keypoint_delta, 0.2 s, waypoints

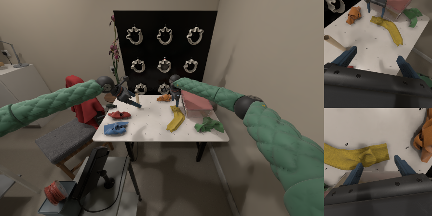R 114 568 842, 7 100 6, -29 -4 96, 86. L -164 409 630, 59 71 39, 46 10 -88, 110. Base. Head 2 36. Camera 636, 0 60 80, 100 0 0

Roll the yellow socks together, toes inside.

R506501501504489469495512478 L500500500 E500500
